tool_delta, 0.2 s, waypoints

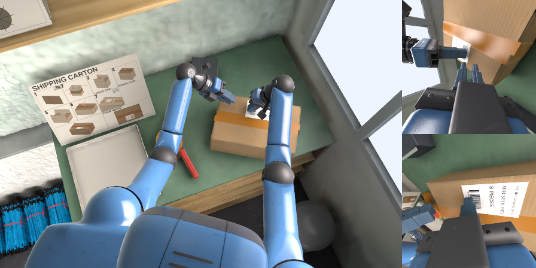R 198 1271 616, -37 93 7, 91 37 -17, 0. L 114 1229 633, 76 64 -14, -63 77 12, 14. Base. Camera 1416, 0 93 37, 100 0 0

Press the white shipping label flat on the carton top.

R501500496500500500500 L498499498500500500500 B500500500
